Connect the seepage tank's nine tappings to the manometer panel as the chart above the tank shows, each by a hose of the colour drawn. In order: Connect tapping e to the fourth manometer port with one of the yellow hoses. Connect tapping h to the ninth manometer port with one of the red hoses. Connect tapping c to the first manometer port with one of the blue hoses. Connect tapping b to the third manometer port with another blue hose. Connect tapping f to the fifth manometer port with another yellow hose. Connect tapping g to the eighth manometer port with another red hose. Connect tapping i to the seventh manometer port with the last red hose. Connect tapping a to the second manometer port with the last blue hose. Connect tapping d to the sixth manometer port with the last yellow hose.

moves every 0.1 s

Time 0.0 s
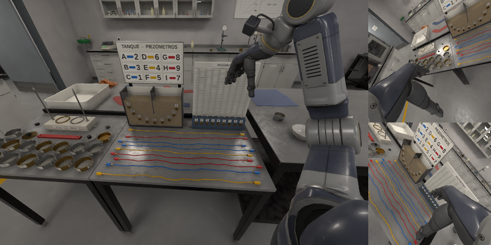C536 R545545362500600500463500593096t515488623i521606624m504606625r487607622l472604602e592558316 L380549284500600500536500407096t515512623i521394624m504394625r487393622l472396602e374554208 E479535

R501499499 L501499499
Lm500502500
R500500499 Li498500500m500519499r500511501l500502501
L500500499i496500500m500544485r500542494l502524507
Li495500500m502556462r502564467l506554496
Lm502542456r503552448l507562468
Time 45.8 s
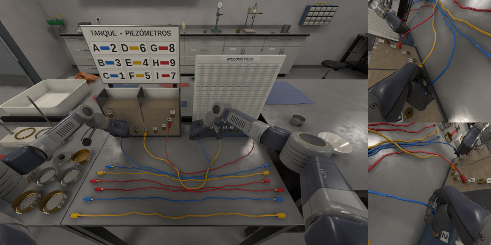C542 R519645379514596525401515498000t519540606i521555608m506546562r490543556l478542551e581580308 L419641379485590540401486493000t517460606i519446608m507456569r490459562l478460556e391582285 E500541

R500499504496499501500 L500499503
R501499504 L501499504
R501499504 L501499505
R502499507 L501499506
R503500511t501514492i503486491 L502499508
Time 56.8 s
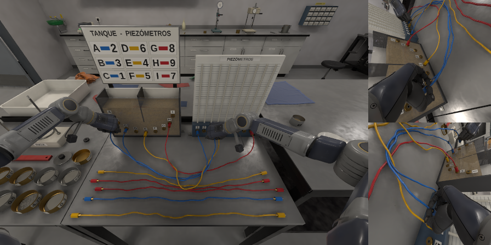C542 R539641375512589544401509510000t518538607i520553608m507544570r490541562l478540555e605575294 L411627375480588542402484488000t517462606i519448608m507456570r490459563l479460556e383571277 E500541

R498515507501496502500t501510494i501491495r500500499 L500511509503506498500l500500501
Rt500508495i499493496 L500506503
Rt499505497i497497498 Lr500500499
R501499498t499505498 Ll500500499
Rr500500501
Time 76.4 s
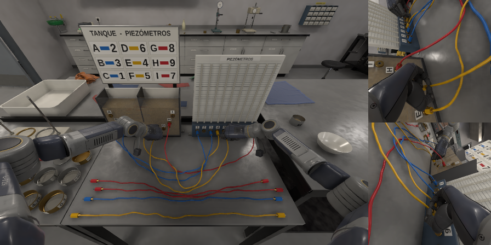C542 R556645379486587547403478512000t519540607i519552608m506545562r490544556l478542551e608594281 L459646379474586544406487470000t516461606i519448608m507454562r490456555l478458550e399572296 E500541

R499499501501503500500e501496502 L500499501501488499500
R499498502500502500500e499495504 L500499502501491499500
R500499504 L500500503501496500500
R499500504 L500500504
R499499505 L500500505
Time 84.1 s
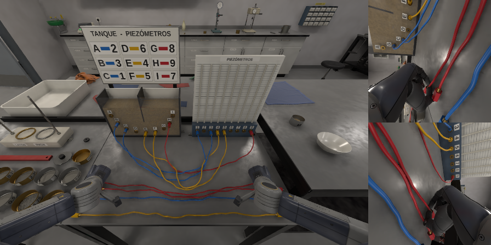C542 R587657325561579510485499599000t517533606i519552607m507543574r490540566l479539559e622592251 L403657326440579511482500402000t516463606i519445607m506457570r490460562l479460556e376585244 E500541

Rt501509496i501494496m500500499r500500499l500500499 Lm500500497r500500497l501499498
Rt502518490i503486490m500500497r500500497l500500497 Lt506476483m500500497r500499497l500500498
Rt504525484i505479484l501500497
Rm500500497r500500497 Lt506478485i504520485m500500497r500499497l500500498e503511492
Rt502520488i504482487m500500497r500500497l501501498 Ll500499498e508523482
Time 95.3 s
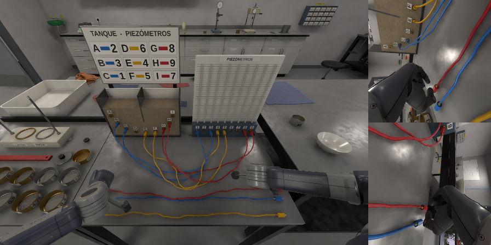C542 R598650315554578469550500586006t517532606i518563608m506543574r490540566l479539560e618571277 L412650316439579505491499400004t517467606i518439608m506457574r490460566l479461560e380595239 E500541

R500501501
hold
hold
hold
R499506499500501501500 L500506499t500502500i500499499
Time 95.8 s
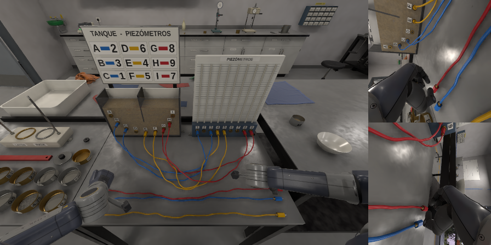C542 R598650316554578469550500586006t517532606i518563608m506543574r490540566l479539560e618571278 L412650316439579505491500400004t517467606i518439608m506457574r490460566l479461560e380595239 E500541

R499513499 L500513498
R499515499501500501500 L500514499i500499500
R499513499 L500512499
R500508499 L500508499501500500500
R500504499 L500504499
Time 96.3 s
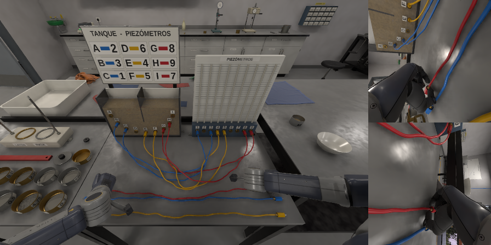C542 R597657316553579469551500586006t517532606i518563608m506543574r490540566l479539560e617576278 L412657316439579506491500400006t517468606i518438608m506457574r490460566l479461560e381598239 E500541

L500502499
hold
hold
Rt500504500i500495500 Lt500495500i500505500
hold
hold
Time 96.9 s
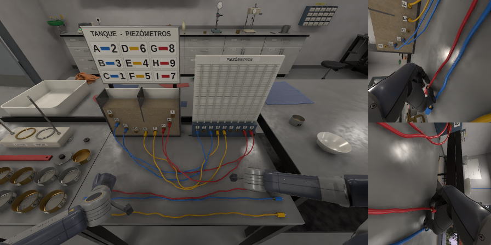C542 R597657316553579469551500586002t517534606i518560607m506543574r490540566l479539560e617576278 L412657316439579506491501400002t517465606i518440607m506457574r490460566l479461560e381598239 E500541

Rt501502500i501496500 Li501505500
Ri501496500
Rt500498500 Lt501502500i501504500
Ri499500500 Lt500504500i500504501
Rt501508496i501492496m500500498r500500498l500500499 Lt501493496i501507496m500500499r500500498l500500499
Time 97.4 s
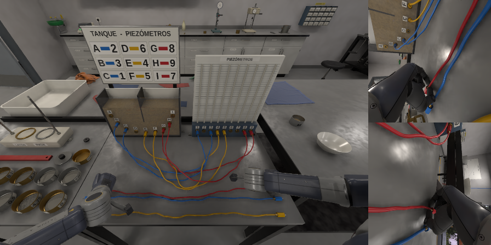C542 R597657316553579469551500586000t517534606i519557607m506543574r490540566l479539560e617576278 L412657316439579506491501400000t517465606i519445607m506457574r490460566l479461560e381598239 E500541

Rt503518490i503485491m500500497r500500497l500500497 Lt503482490i503514491m500500497r500500497l501500497
Rt504523485i505480486m500500497l501500497 Lt504475484i505519485
R499496499499499500500t503521486i504481487m500500497r500500497 L501496499m500500497r500500497l501499497
R497487501t502516490i503486491m500500497r500500497l501501498 L504488499499501500500i505521485m500500497r500500497l501500497
R494480506499495502500t501512494i502489495m500500497l500500498e502483501 L510478504498504499500t504477484i505520485m500500497r500500497
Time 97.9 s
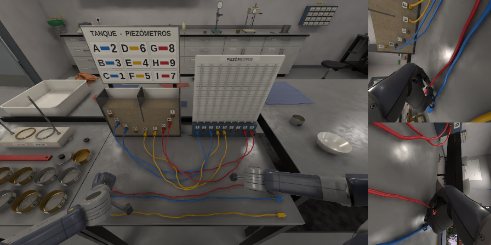C542 R597655316553579469550500587000t518540604i520552605m506543570r490540562l479540556e617574278 L413654316439579506491500400000t517464607i519446607m506457570r490460562l479460556e381597239 E500541

R492480512497488505500t501509496i502492497m500500497r500500497l500500498 L518473511495507498500t503480487i504517488m500500497r500500497l500500498
R492483518495483507500m500500497l500500498 L525473518493511496500t503484490i503514491m500500497r500500497l500500498
R491487523493478509500i502491496m500500497r500501497l500501498 L529476523491514495500t502486492i502512493m500500497l500500498
R491490524492475510500m500500497l500501498 L532479525490516495500m500500497r500499497l500499498
R492492525492475509500m500501498e504477491 L533481526490517495500t503484491i503514491m500500497e503482544
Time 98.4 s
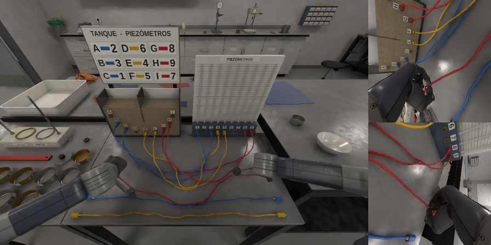C542 R592647326551583477521514597000t518539606i519552606m506543565r490541559l479540553e620562274 L425642325445583506472489405000t517462606i520447607m507456566r490460559l479461553e380593256 E500541

R492493526493474508500t501511494i502490495r499501499l500501499e501479495 L532481526490518496500t503484490i502515490
R492494526493473507500t501512493i502490494m500501501e499482498 L532482526490518497500t503482488i502517488m500499498r499499499l500499499
R492494525493473506500t501513492i502489493r500501500l500500501e496485503 L533482526492519497500t504479486i504518486
R491494525493473504500t501514492i502488493m500500502r500500501 L533481526493519498500r499498499l500499499
R491494525495473503500t501514491 L532481526494519498500t504481488i504517488l500499500
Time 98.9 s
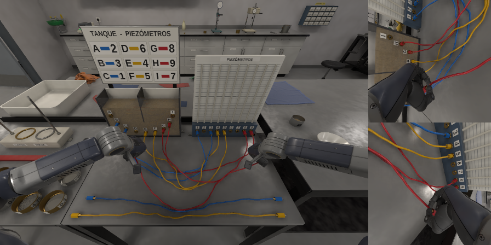C542 R587644342549586491465530589000t518539606i520552607m506544565r490542558l478541553e619552275 L446631342453588509437474427000t517461606i520448607m507455563r490458556l478459551e386581279 E500541

R491494525496472502500t501515491i502487492 L532482525496520499500m500500501r500499500l500500501
R492494525498472501500t501516490 L532482525499520499500t504481487i504517487r500500501
R491494525500472501500t502516490i503486491 L532482525501520499500t504480486i504518486
R491494524501471500500t502517489i503485490 L532482525502521498500t504479486
R491494524503471500500t502518488e500517504 L532481525504520498500t504479485i504519485
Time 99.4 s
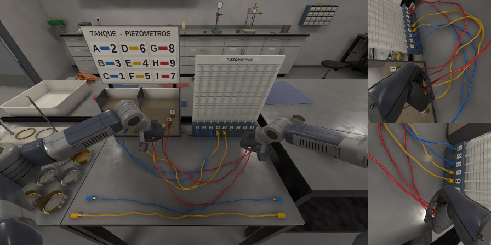C542 R582641358546587514424531557000t518540607i519552607m507544566r490542558l478541553e617554278 L464621357461589523414474457000t517460606i519448607m507456564r490458557l478459552e397576294 E500541

R492495524504472502500t502515490i503487491e500523504 L532481525505519497500t504478485
R492497524505472503500t501513492i502489493 L532482526506520495500t504478484i504520484
R492500524506473503500r500500501 L530486526506518494500t504477484r500499499
R493504524505477503500t501514492i502488493m500500501 L526494525505515495500t505477483i505521483m500500499l501500499
R495509520504483503500t501514491i502488492 L519502521504511496500
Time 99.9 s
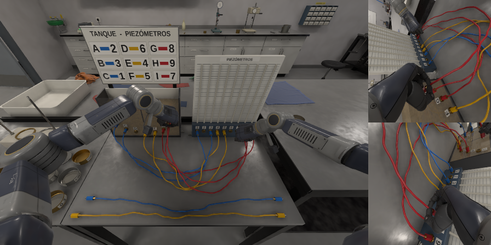C542 R577640373528587541404523515000t518540607i520552607m507544566r490542559l478541553e615570281 L482614373480588542402483487000t517460606i519448607m507455564r490457557l478459552e408576303 E500541

R497514514502490502500t501515490i502487491 L509511514502506497500i505522482e510506505
R498511507501496501500t501516490 L502511508e505505502
R498504501t501515491m500500498r500501499l500500499 L500504502t504478484i505520484m500499500r500500499l500499500
Rt501512492i502489493m500500497r500501498 L500500499501500500500t504481488i504517488m500499499l500499499
Rl500501498 Lt503486491i503514491m500499498r500499498
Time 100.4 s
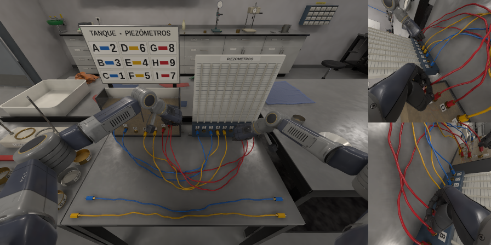C542 R576645377521587545402520507000t518540607i519552608m507544566r490542559l478541553e612577284 L485617377484588545401486492000t517460606i519448608m507455563r490457556l478458551e411578304 E500541

Rm500501498r500501498 Lt502488493i502511493m500500499
hold
R499500501501501500500 L498500500498500500500m500500501r500500501
R499500503501503500500r500500499 L498500502494501500500t502490494i502510494m500500501r500501501l500500501
R499500503501505500500 L499500503491501500500t502493496i501507496m500501502r500501502l500501502
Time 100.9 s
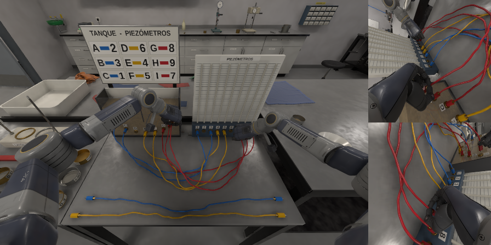C542 R576645378522586545403520509000t518540607i519552607m507545563r490543556l478542551e612577284 L485617378484590542401486494000t517461607i519448608m507455562r490456555l478458550e413578305 E500541

R499499504502505499500e498495504 L499500503491500500500t501495497i501505497m500501504r500501503l501501503
R499499504501503500500m500500499 L499499503494500500500m500501505r500501504l501502503
R498499504 L499499504r500501503l501501503
R498499504 L499499504m500500503r500501503
R499499505 L499499504l500500502
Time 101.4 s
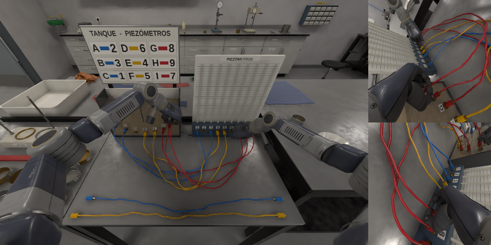C542 R575645381525586545403520514000t518540607i519552607m507545562r490543556l478542551e611576286 L485618380484593533401485495000t517461607i520448609m507456567r490458560l479460554e417576307 E500541

R500499506 L499500506
R500499509t501511494i502491495m500500501 L498502509
R499500513t500507496i501494497m500499502r500499501l501499501 L496503513500500500500m500501501
R499500516501501499500t500505497i501496498m500499504r500499503l501499503 L495503516t501494498
R500500516t500506497m500499505r500499504 L495503515r500501501
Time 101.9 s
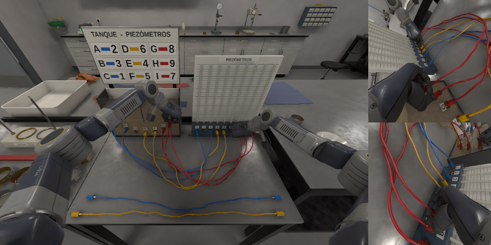C542 R575646385525586545403520514000t518539606i519552607m507544564r490542557l478541552e607578291 L485618385485593532401485496000t517462606i520448608m507456569r490459561l478460556e421577311 E500541

Rt500508497i501495497l500499503 Lm500500501l501501501
R500500510501500500500i501494498m500500503r500499502
Ri501494497
Rt500510497i501493497 Lm500500501
R501499507t499510496 L496502507
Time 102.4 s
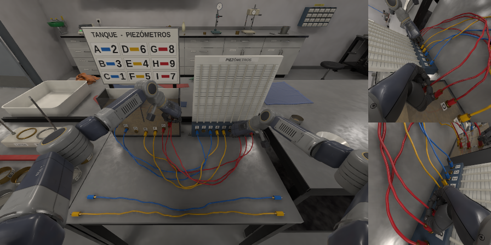C542 R575646387525586545403520515000t519538605i521551607m507544569r490541561l478540555e607578292 L484618386485593533401485497000t517462606i520448608m507457570r490460562l479461556e421577312 E500541

R501499502t499511496i500492496 L497500502r500500501
R501499499t499511495l501500500 L498500499
R500499498t500512494m500500499 L498499498
Ri501490494e500497501 L498499498
R500498499t500513493
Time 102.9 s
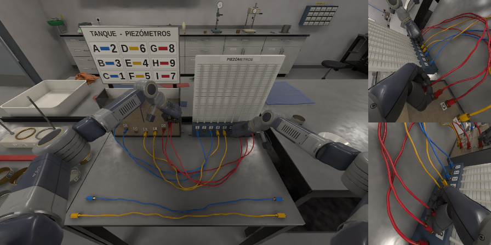C542 R575645384525586545403520515000t519539606i520552607m507544568r490541561l479540555e609577288 L485618383485593533401485496000t517461607i520447608m507457571r490460563l479461557e419577309 E500541

Ri502489493r500501499 L498500498
Rt501514492l500500499
Ri503488492m500500499
Rt501512493i502490493m499500500l501500500 Lt501496498i500504498l500500501
Rt500504497i501499497m500500502r500500502l500500502 Lt501501499i500498499m500500502r500500501
Rt499495501i499508500m500500505r499501503 Lt501506500i499492499m500500503r500500502l500500502
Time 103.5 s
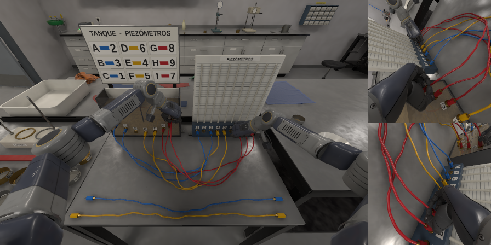C542 R575645383525586545403521515000t519539606i520552607m506544568r490542560l479540555e609576287 L484618383484593533401485495000t517461607i519447609m507457571r490460563l479461557e419577308 E500541

R500499499t499492500i499510500m500500505r499501504 Lt501508501i499491499
Rt499491501i498509501m500500504r500500502l500500502 Lt501507500i499492499r500500502l500500502
Rr500500502 Lt500503500i499496500
Rt500498500i499501500r500499501l500500502 Li500499500
Rt500501500m500500501 Li500501500
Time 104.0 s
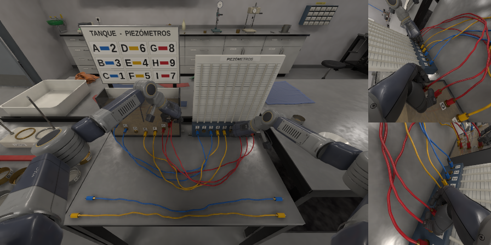C542 R576645383525586545403521515008t517530607i518563608m506544574r490542564l478540558e609576287 L484618383484593533401485496007t518469607i518437608m507457574r490460566l479461560e419577308 E500541

R498493495i500499500r500499501 L500493495e498494500
R496483489 L500483489e493488499
R498480481499504499500r500499501l501499501 L492480480500496502500e485489495
R501485472497509498500 L480485471499491504500
R504492467496513497500e512470486 L469495466498486506500
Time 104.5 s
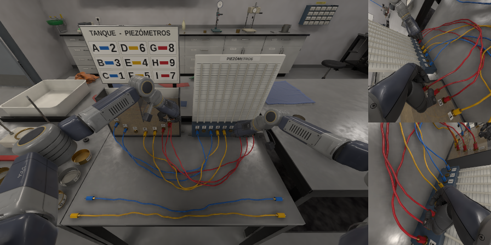C542 R575638375529586541405522521006t517532607i518563608m506544574r490541566l479539559e614569282 L480611374479593531402482489007t518469607i518438607m507457574r490460566l479461560e411572305 E500541

R506499465494518497500 L462508463496482507500
R507503465493521497500 L460517462495479507500
R507505465494521498500 L460520463495477506500e471501476
R508505465496522499500 L460521463497477504500e473502474
R508504465498523500500 L461522463499477503500e471505469
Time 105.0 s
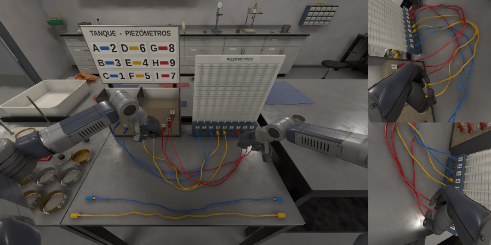C542 R580640358544587521418530548006t517532607i518563608m506544574r490541566l479539559e617551276 L460619356461591514415470457006t518469607i518438607m507457574r490460566l479461560e394572291 E500541

R508505464500523501500e506492485 L460522463501477502500
R508505463502522501500e512507478 L460521463504477501500
R508505464505522500500e514513475 L461521463506477502500
R508505465507522499500 L461521462508478503500
R508505465508521497500 L460521462510479504500
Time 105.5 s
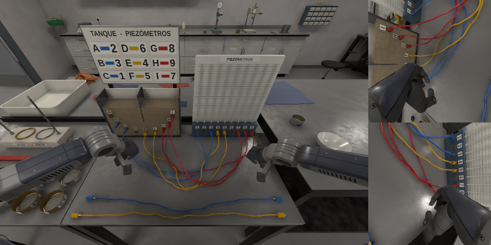C542 R585643335549587504449525582006t517532607i518563608m506544574r490541566l479539559e623554264 L435632333454589502446474420006t518469607i518438607m507457574r490460566l479461560e379579268 E500541

R508505464509520496500 L460522463511479504500
R508505464510519496500 L461521464511480506500
R508505465511519495500 L463520464511481507500
R509506466511519494500e500532482 L467519468512482508500
R508507466510517493500 L472518473512483508500
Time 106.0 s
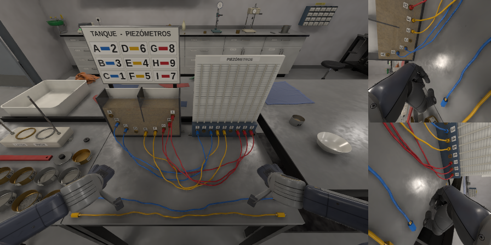C542 R590646316556583501485509598006t517532607i518563608m506544574r490541566l479539559e627571249 L414644314444583502482491402006t518469607i518438607m507457574r490460566l479461560e377590237 E500541

R506509472508513494500 L479516480509486507500
R504511481506509496500 L487514487506491505500e504506491
R503509489503505497500 L493510493503495503500e500500501
hold
hold
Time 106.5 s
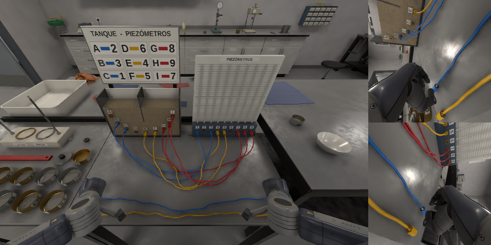C542 R593650307562579500500500600006t517532607i518563608m506544574r490541566l479539559e626581245 L407650307438579501498500400006t518469607i518438607m507457574r490460566l479461560e379593230 E500541

L500500499
hold
R499504499 L500504499
R499510499500500501500 L500510500
R499514499 L500514500
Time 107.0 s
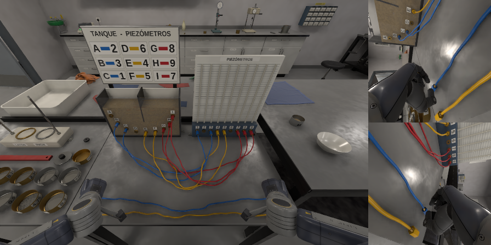C542 R592652307562579500500500600006t517532607i518563608m506544574r490541566l479539559e625582245 L408652307438578501498500400006t518469607i518438607m507457574r490460566l479461560e380594231 E500541

R500514498 L500514500
R499510498 L500510499
R500505499 L500505499
R500502500 L500502499
L500502499
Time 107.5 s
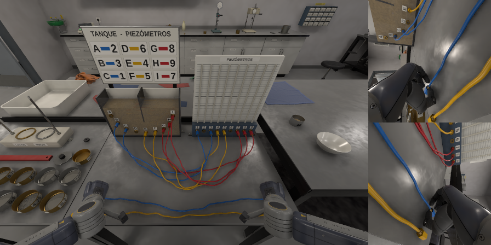C542 R592657307561579500500500600006t517532606i518562608m506544574r490541566l479539559e625585245 L408657308438578501498500400006t517469606i518438607m507457574r490460566l479461560e381596231 E500541

R500502499
Li500500501
Rt501500500 Lt501500500
Rt501504500i501495500 Lt500496500i500504501
hold
Lt500496500i500505500
Rt500502500i500496501 Li501505500
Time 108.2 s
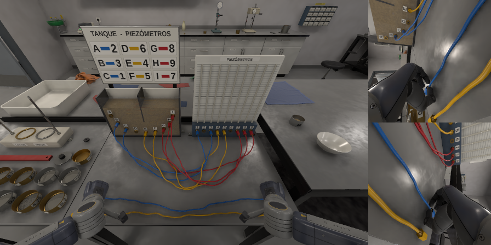C542 R592657307561579500500500600000t517535606i519558607m506544574r490541566l479539559e625585245 L408657308438578502498500400001t517465606i518441608m507457574r490460566l479461560e381596231 E500541

Ri500496501 Lt501498500i501505500
Rt500497500i500496501 Lt500503500i500505500
Ri500496500 Li500504501
R500502498i500496500 Lt500501500i500500501
Ri500496500 Lt502489495i502508495m500500499r500500498l500500498
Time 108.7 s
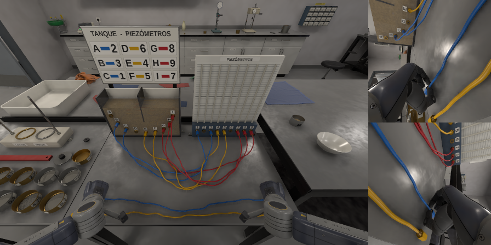C542 R592657307561579500500500600000t517533606i519553607m506544574r490541566l479539559e625585245 L408657308438578501498500400000t517466606i519445607m507457574r490460566l479461560e381596231 E500541

Ri500496500 Lt503480489i504515489m500500497r500500497
Lt504476484i505520484l501500497
Ri500496500 Lm500500497r500500497
Rt501506498i501496498m500500499 Li505521485m500500497r500500497l501499497
Rt502516492i503488492m500500497r500500497l500500498 Lt503481488i504517489m500500497
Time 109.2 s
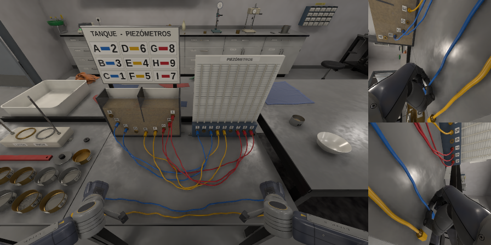C542 R592657307561579500500500600000t517533606i519552607m507544574r490541566l479539559e625585245 L408657307438579501498500400000t517461605i519447605m507456569r491460561l479460555e381596231 E500541

Rt503524485i504481484l501500497 Lm500500497r500500497l500500498
Rt504525483i505479482m500500497r500500497 Lt503480487i504518488m500500497l500500498
R498496499t503521487i505481486m500500497r500500497l501501497 L501496500t503481488i504517489m500500497r499500497l500500498
R495486501499499501500i504482487m500500497 L502486501499501499500t503484490i503515491r499499498l500499498
R488479509498495503500t502522486i504481486m500500497r500500497l500500498 L502476508497505498500t503486492i503513493m500499499
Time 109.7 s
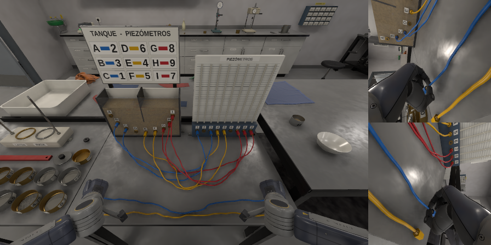C542 R591653308560580500498501600000t518537606i520549606m507544569r490540561l479540555e625584245 L408653308439579501496499400000t517462605i519447607m507456565r490459558l479459552e380595231 E500541

R479477518496489505500t502520488i504483488m500500497r500500497l500500498e503481518 L501471518494510496500t502489494i502510494m500499499r500498499l500499499
R471481528492484507500t501516491i503487491m500500497l500500498 L500471527490515495500t502492496i502507496
R466487536489479508500t502518489i504484489m500500497r500501497l500501498 L498473534487520494500t502491496i502508496
R464491540489476509500t502521486i504482486m500500497l500501498 L498475537487523494500t502491495
R463492541490476508500t503523484i505481484 L498476538488523494500t500494497i497505498m500500501r500500501l500500501
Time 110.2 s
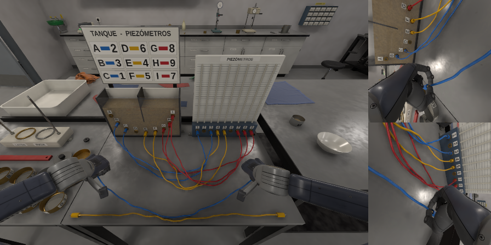C542 R575646324549587504466515593000t518537607i520549607m507544565r490541557l478540552e625572261 L408640323446584503466481408000t519461606i525449607m507455564r490458557l478459552e373573243 E500541

R463491540492475506500t503525482i505479481m500501498r500501499l500501499e487472542 L497476538489524495500t499497499i495501500m500501503r500501502l500501502
R463492540493473505500l500501499e483474542 L497476538490525497500i496502499m500501504r500501504l501501503
R463492541496473504500r500501499 L497477537492526498500t501496498m500501504l501501503
R463492540500473504500r500501499 L497477537495526499500r500500503l501501503
R464492539503472504500 L497476537498527499500t502495498m500500502
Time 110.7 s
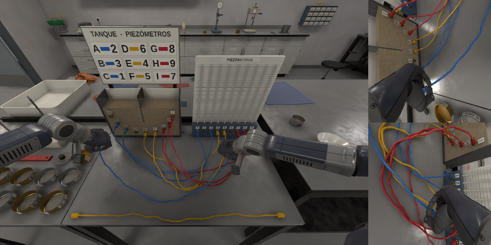C542 R551642349535592519421519558000t519538606i520549607m507545563r490542556l478542551e615561282 L407626348454588514424470442000t516462606i519447608m507457569r490459562l479460556e375557258 E500541

R465493539506473505500 L497477536501528499500t502494497i501505497
R466494539508474507500 L497478535504527499500i501506497
R468495537508476509500 L497479535505526498500
R472499535508478510500 L497483535506524497500t502495498i501504498
R477506531507481510500 L498490535506521497500e514511529
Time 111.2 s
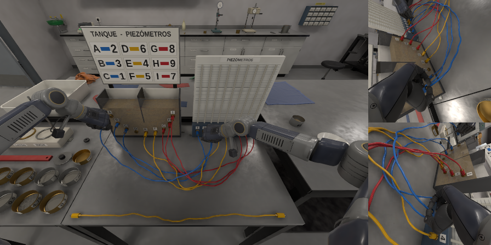C542 R532640371507591541402500518000t519538606i520549607m507545563r490543556l478542551e607572292 L405615369472587540404477483000t516462607i520447608m507457570r490459562l479461557e380565271 E500541

R485512523505486508500 L498499529505515497500
R493515514503492504500 L499508519503508498500
R498512506 L500510508
R500505501501499500500 L500505501
hold
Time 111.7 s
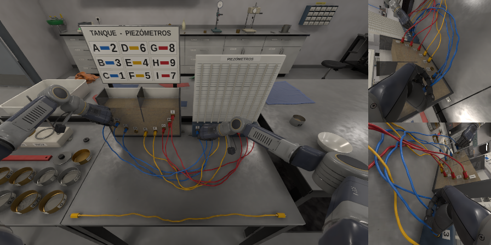C542 R528644377497589545400494507000t519538606i520549607m507545563r490543556l478542551e601586294 L405617377479587545402480492000t517462607i520447608m507457570r490459562l479461557e384569279 E500541

R501500498 Ll500500499
hold
hold
Lm500500499
L501498499
hold
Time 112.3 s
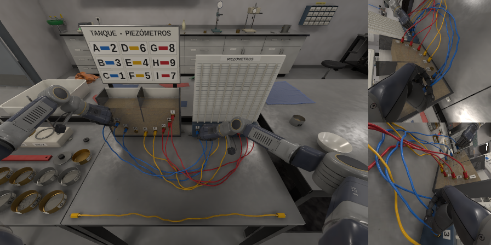C542 R528645377498589545400494507000t519538606i520549607m507545563r490543556l478542551e601586294 L405617377478586545402480492000t517462607i520447608m507457570r490459562l479461556e384569279 E500541

hold
hold
R499499501501503499500 L501499501497498500500
R498499504503507497500e498485507 L501499503494495500500
R498499505504508495500 L502499504493493500500
